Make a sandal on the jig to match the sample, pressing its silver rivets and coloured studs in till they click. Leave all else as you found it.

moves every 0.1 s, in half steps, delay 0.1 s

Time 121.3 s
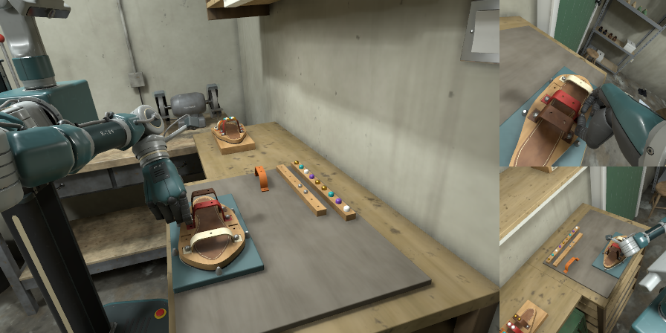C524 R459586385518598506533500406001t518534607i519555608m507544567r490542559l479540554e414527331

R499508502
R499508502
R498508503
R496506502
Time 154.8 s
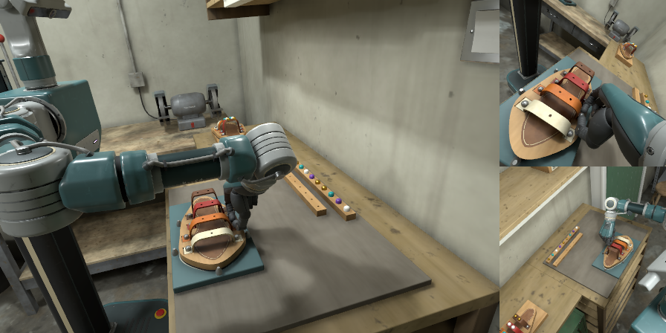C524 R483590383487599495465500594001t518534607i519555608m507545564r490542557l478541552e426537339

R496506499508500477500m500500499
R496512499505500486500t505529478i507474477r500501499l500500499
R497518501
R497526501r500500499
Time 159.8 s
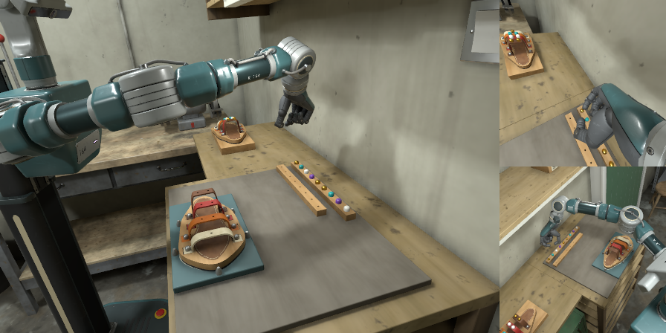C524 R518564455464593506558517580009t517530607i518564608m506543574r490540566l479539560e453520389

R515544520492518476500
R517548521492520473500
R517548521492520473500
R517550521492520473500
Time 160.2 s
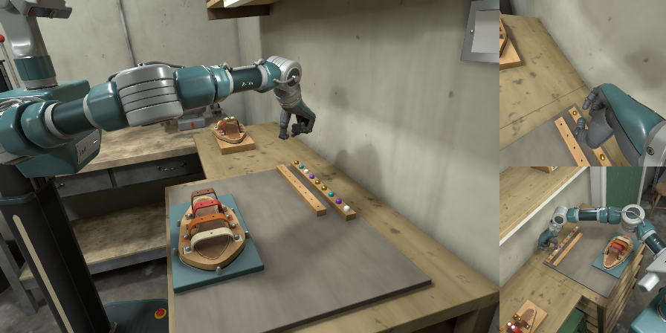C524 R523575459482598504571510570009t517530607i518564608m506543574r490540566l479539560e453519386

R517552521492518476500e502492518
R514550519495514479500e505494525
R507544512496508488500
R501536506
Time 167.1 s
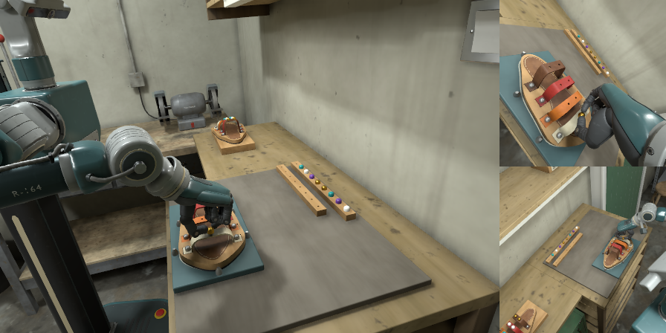C524 R473583370500600500580500560003t518533607i519557609m506545562r490543556l478542551e382534319

Rt500499500i500501500
Rt500498500i500502500
R497492501t500497500i500503500
R497486501t500503499i501496499m500499512r500497510l501497509
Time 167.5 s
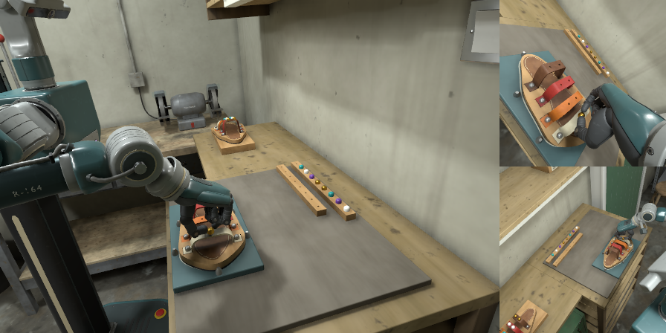C524 R473584370500600500580500560004t518532607i518558609m506545562r490543556l478542551e382534319

R500490500t500506499i501494499
R500496500500498500500i500494499
Ri500496499
R499498502i500497500
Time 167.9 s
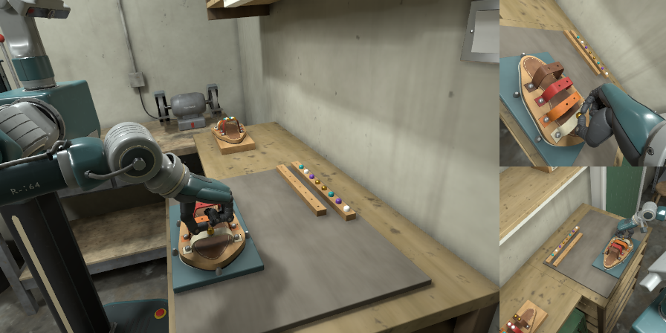C524 R473582370500600500580500560000t518536606i519554608m506544574r490540565l479539560e382534319

Rt499502500
Rt500503500
Rt500504501
R498500503t500504500
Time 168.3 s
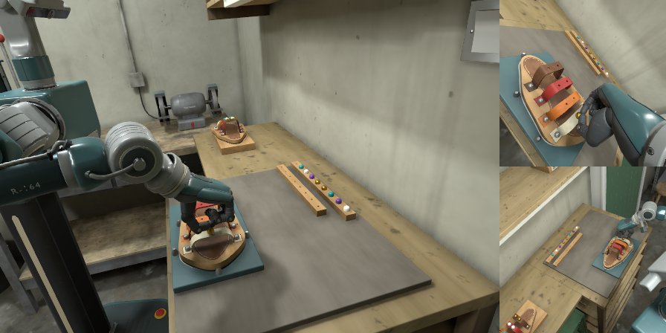C524 R473582370500600500580500561000t518539606i519552608m506544574r490540566l479539560e382534319

R498506503t500502499i501497498
R496512502m500500498r500500498l500500498
R497516501m500500497r500500497l500500497
R497520501t502512493i502488493m500500497r500500497
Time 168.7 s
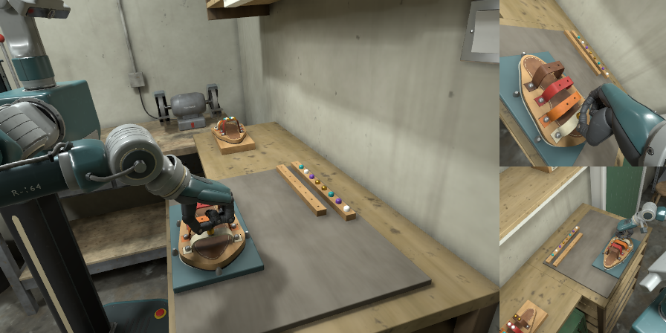C524 R473583370501600500580500561000t517540605i520551607m506544573r490541565l479539559e382534319

R496526499t504522486i504480485m500500497r500500497l501500497
R496530499t505527480i505476480m500500497r500500497
R496530499i506476480m500500497r500500497l501501498
Rm500500497r500500497l500501498
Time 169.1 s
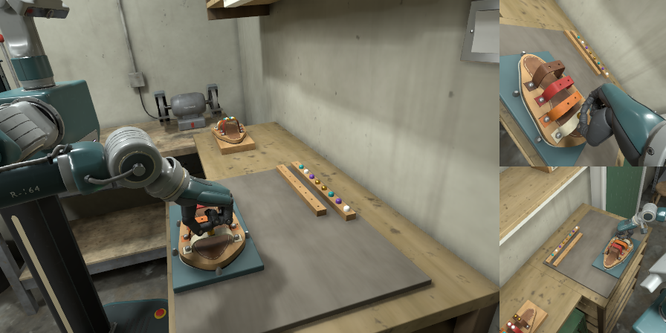C524 R473583370502600500580499560000t517541604i520550606m506544569r490540561l479539555e382534319

Rm500500497l500500498
Rm500500497r500501497l500500498
R496526499i506477481r500501498
R496510499t504518488i504484488m500500501r500500501l500500501
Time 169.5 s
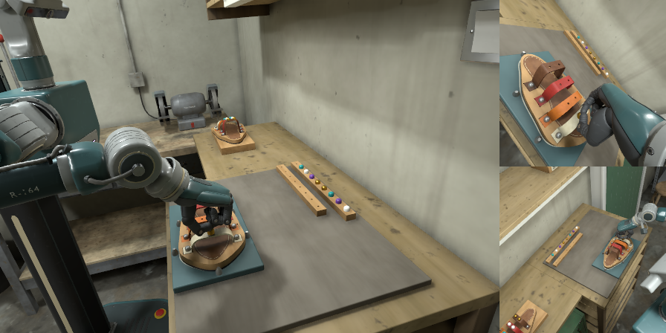C524 R473583370502600500580499560000t517541604i520551606m506544565r490541558l479540553e382534319

R496492499t502503498i501500498m500498504l501499502
R497488501t501490501i499512501m500500507r500500505l500499504
R498486503t501489502i498513502m500501505r500500504
R497476505t500490502m500501505l500500503
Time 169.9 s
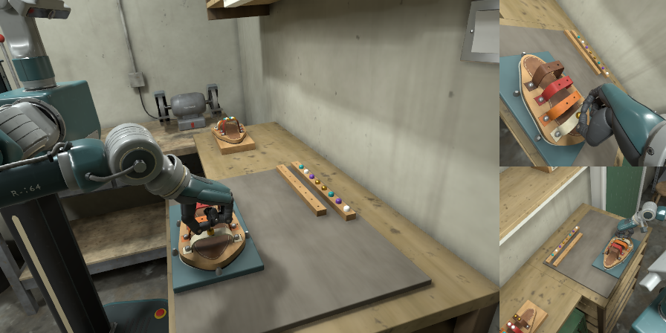C524 R473582369500600500580500561000t518537605i519557606m506543571r490541561l479539556e382534319

R499466504r500500502
R511466512r500500502l500500502
R529472522r500500502
R553486536500502500500r500500502l500500502e556458514
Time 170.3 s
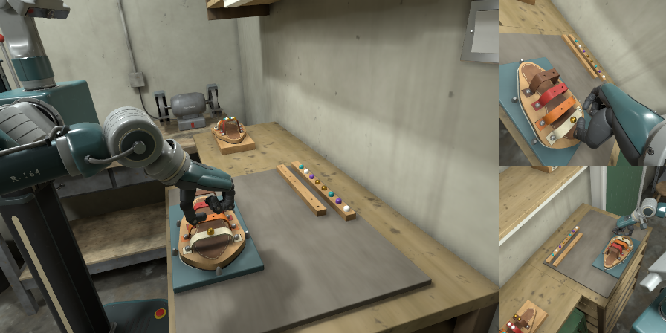C524 R475576371500600500580500561008t518530606i518564608m506544574r490541564l478539558e383532319

R572502547500504500500e576452523
R584510554499506497500e589452533
R584514557501506498500
R584512557501506498500
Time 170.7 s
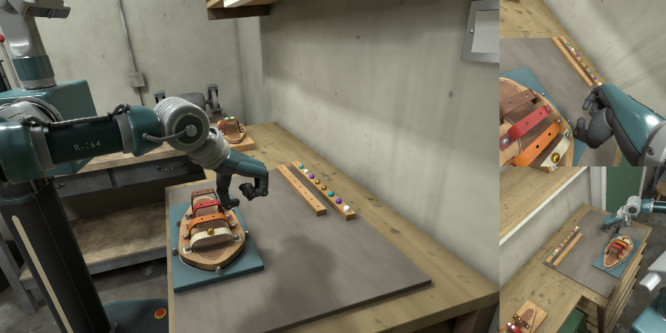C524 R492577381500600500581500558009t518530606i518564608m506544574r490541566l478539560e400522324

R586512558
R586514558499506497500
R586514558e584490564
R586512558501506498500e582492572
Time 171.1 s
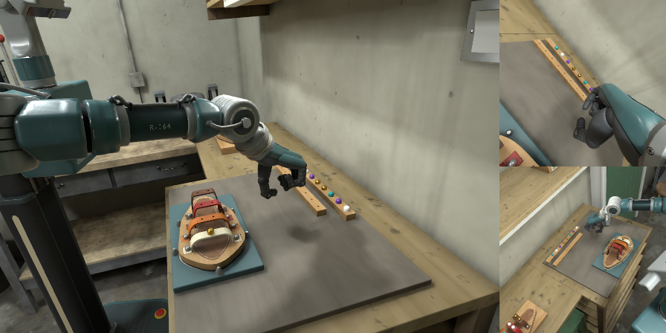C524 R511580393500600500584500555009t518530606i518564608m506544574r490541566l478539560e420517336

R586512558500506500500
R584512557499506497500
R583512556499504497500
R571514548501504498500
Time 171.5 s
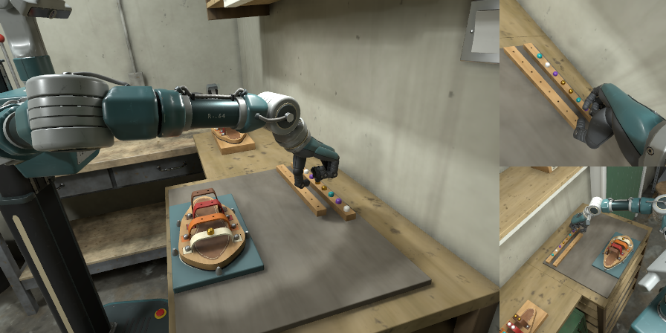C524 R530583406500600500586500552009t518530606i518564608m506544574r490541566l478539560e437517353

R556520538
R531526521
R512528508e513516521
R500518500e504506508
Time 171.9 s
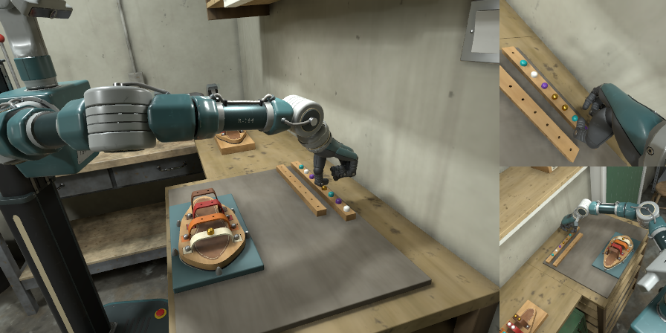C524 R541588413500600501586500551009t518530606i518564608m506544574r490541566l478539560e446524366

Re503508502
hold
hold
R498506503
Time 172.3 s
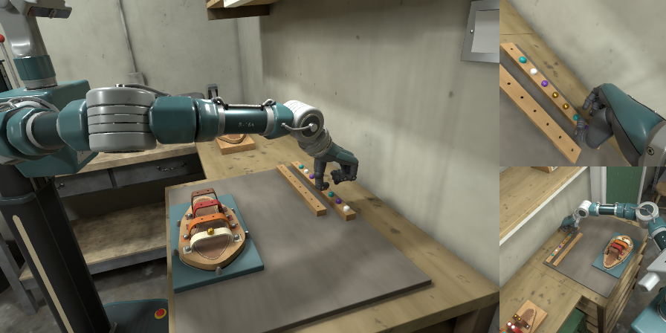C524 R541590412500600500586500551009t518530606i518564608m506544574r490541566l478539560e447524366

R496514502
R496520502
R499522502
R499518502
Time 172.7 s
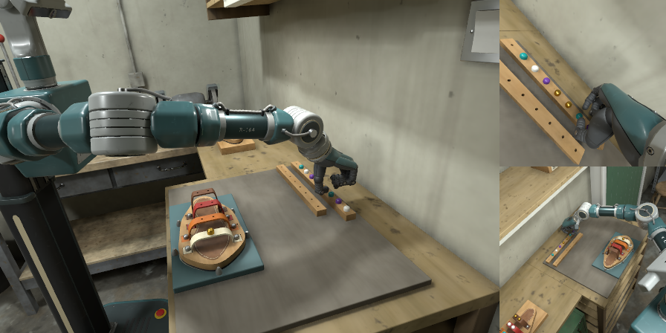C524 R541593412500600501586500551009t518530606i518564608m506544574r490541566l478539560e447526366

R496512502
R496504502
hold
hold
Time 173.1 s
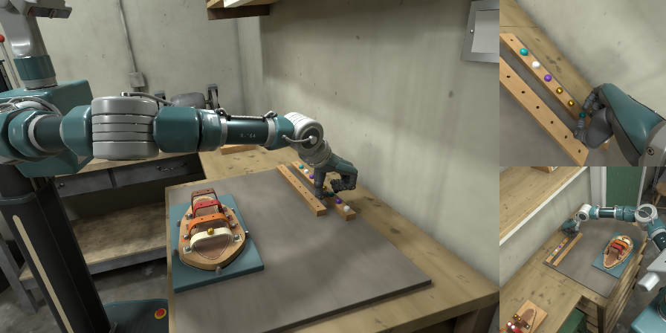C524 R541596412500600501586500551009t518530606i518564608m506544574r490541566l478539560e447528367

hold
Rt500505500i501495500
hold
Ri501495500
Rt500498500i500495500
Ri500499500
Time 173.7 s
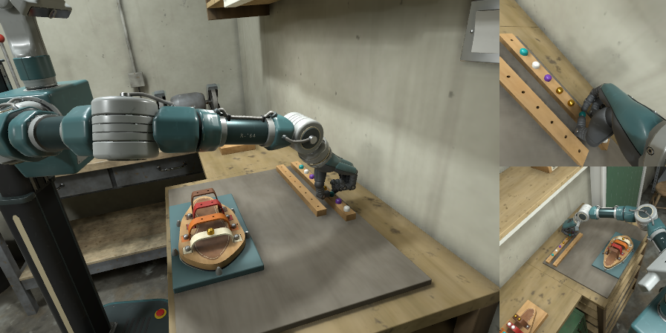C524 R541596412500600501586500551003t518534607i519559608m506544574r490541566l478539560e447528367

Rt500501499i500498498m500500499l501500499
R498496503t500504498i500498498m500500497r500500497l501500497
R496492502
R497486501t500504498i501495498m500500497r500500497l500500497
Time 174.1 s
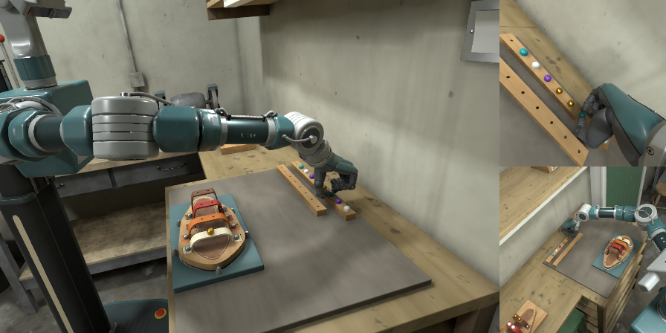C524 R541595413500600501586500551003t518533606i518558608m507544572r490541564l479539558e447528367

R497480501t500503499m500500497r500500497l500500497
R496472502t500501500i501496499m500500497
R493466500t500501499m500500497r499501498l500501499
R472464491l500501499e484474477
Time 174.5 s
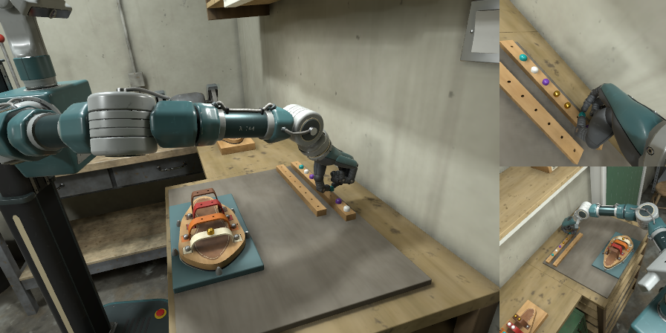C524 R541591412500600501586499551002t518533607i519557608m507544568r491540561l479539555e447526366

R450466481500498500500e470468455
R428472468500496500500e454470435
R413478461499496502500t500502499i500496498e441472426
R407482459499496502500t500503498i500496497e434478426
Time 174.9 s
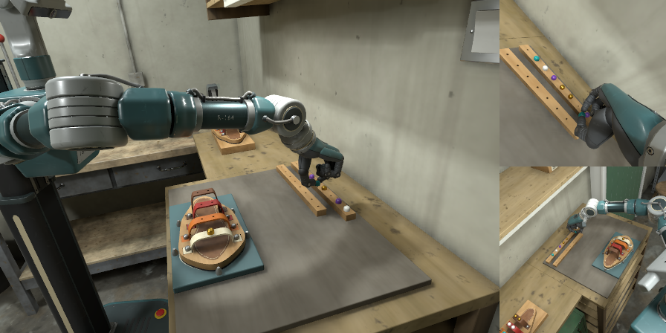C524 R529584407501600500585499552002t518533607i519557608m507544567r490541560l478540554e440519356

R404482459500496500500i501495497m500501499r500501499l500501499e430488429
R403484461499494502500t500504498m500501498r500501498l500501498e426498431
R404482459499494502500i501494497m500500497r500501497e423502436
R407482459499496502500t500505498m500500497l500501498e419506441
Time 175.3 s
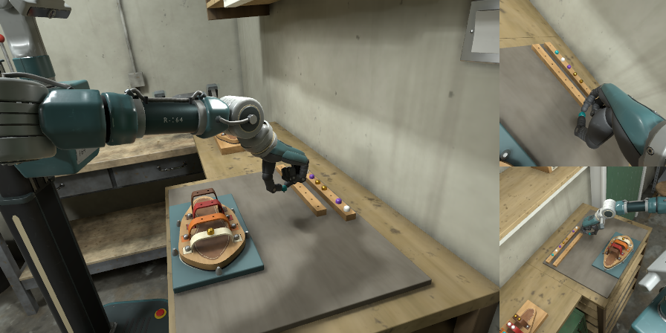C524 R508580397501600500583499555003t518533607i519557608m507545566r490542558l478541553e424515340

R404484459499496502500t500505497r500501498
R404484459499494502500
R404482459
R406482461501496503500
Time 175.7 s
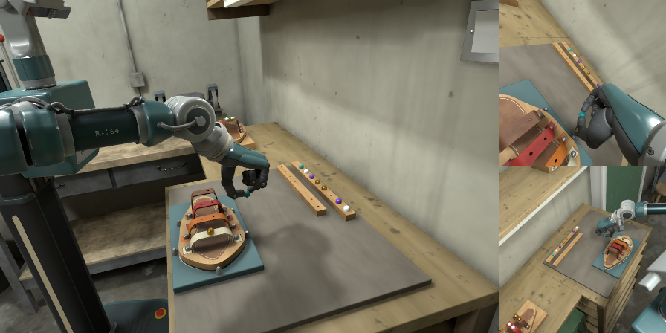C524 R488576388501600500582499558003t518533607i518557608m507545563r490543556l478542551e405519327

R410484461499494502500
R426492467499496502500
R444502476
R468516486
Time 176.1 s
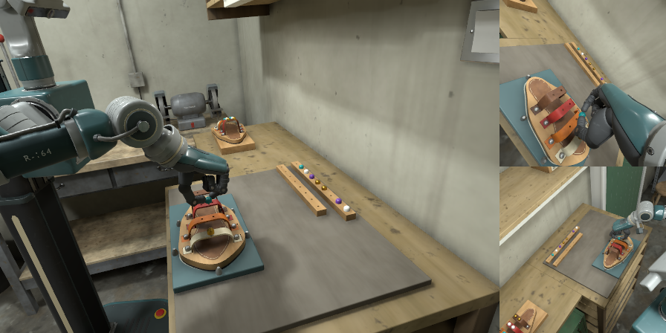C524 R471574380501600500580499560003t518533607i518557608m507545563r490543556l478542551e386529320

R487524494t500503498i501496497
R497518501t500501498i501497498m500500501r500500501l501499501
Rm500500503r500499502l501499502
Rt499501499r500499503
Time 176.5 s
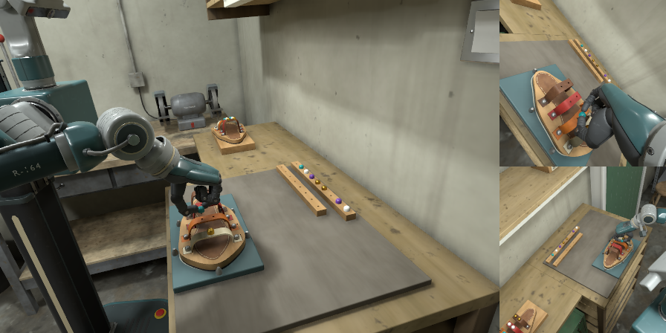C524 R468578379500600500580500560003t518533606i519558608m507545564r490543557l478541552e382533319

Rm500500503l501499502
hold
R496502499
R497506498
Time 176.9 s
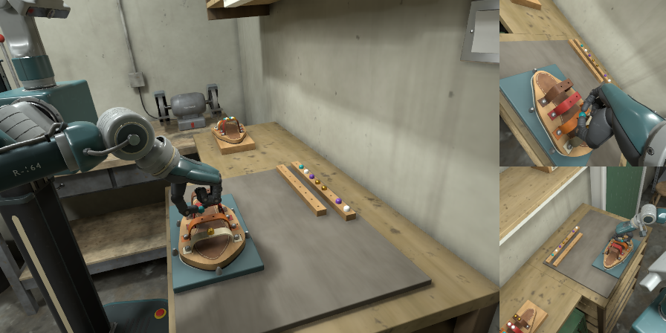C524 R468578379500600500580500560003t517533606i519558608m507544567r490542559l479540554e382533319

R496508499
R497508501
R499510502
R499508502
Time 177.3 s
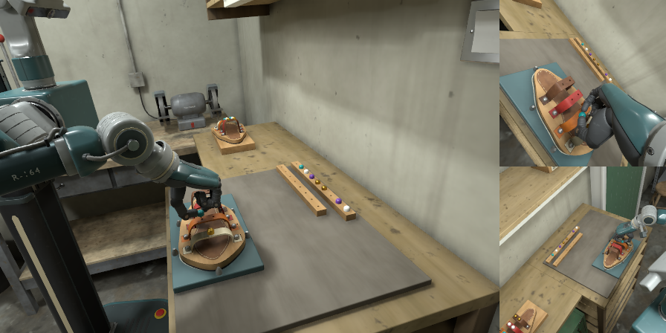C524 R468579378500600500580500560003t517533606i519558608m507544567r490542559l479540554e381534319

R498504503
hold
hold
hold
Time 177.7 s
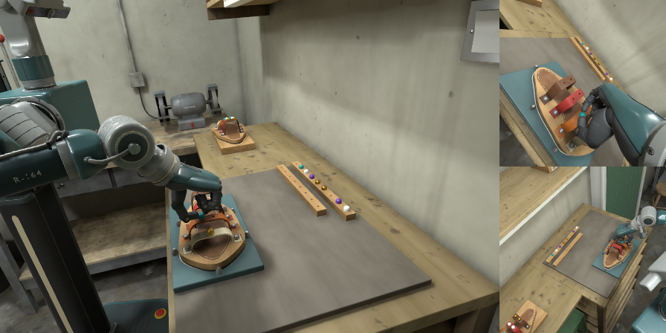C524 R468581378500600500580500560003t517533606i519558608m507544567r490542559l479540554e381534319

R497500501i500498499
R497502501t501500500i500499500
Rt500499500i500501500
R499498502t500498500i500502500
R499492502t500497500i500503500
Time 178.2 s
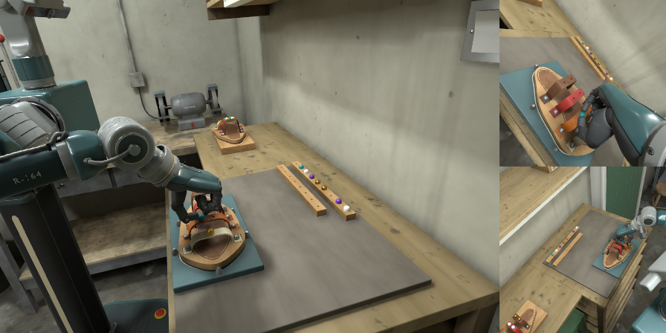C524 R468581378500600500580500560003t518533606i519558608m507544567r490542559l479540554e381534319

R500488500t500503500i500497500m500499507r500498507l500499506
R500490500t500505500i500495500
Ri500495500r500499505
R499498502t500503500i501495500
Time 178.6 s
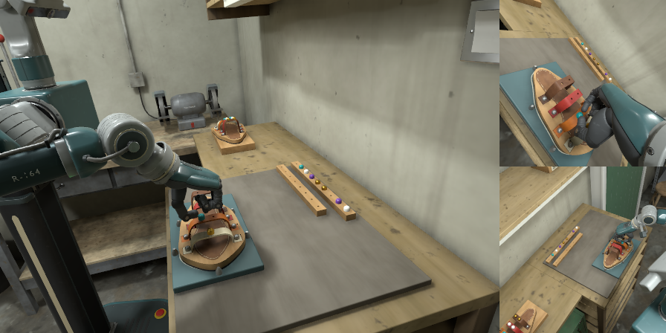C524 R468579378500600500580500560001t517534607i519557608m507543573r490540565l479539559e381534319

Rt500502500i501496500
Rt500502500i500497499
Rt500503500
Rt500504500
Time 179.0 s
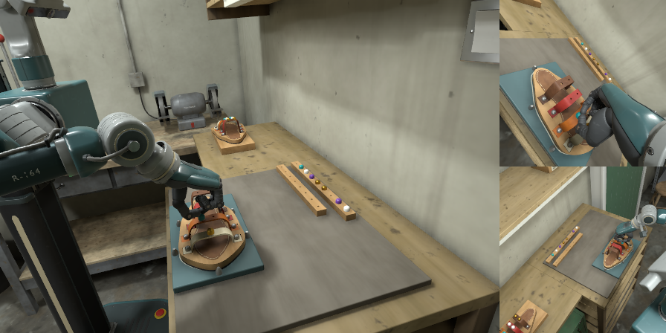C524 R468579378500600500580500560000t518537607i519552608m507543574r490540566l479539560e381534319

Rt500505500
R499506502t500502498i500497498
R497512501m500500498r500500498l500500498
R497518501t501501499m500500497r500500497l501500497
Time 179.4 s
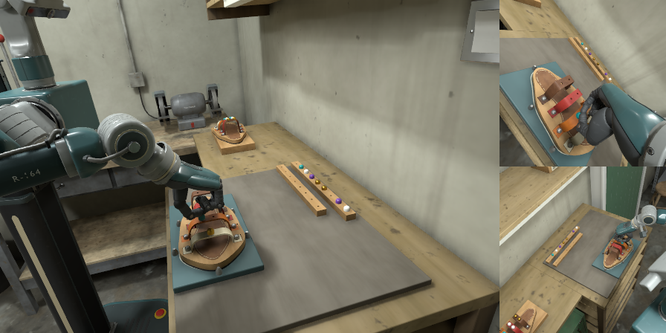C524 R468580378500600500580500560000t517540606i519552607m507543574r490540566l479539560e381534319

R496522502t502512494i502488494m500500497r500500497
R494526501t504522486i505480486m500500497r500500497l501500497
R496532499t505527480i506476480m500500497r500500497
R496532499m500500497r500500497l500500498
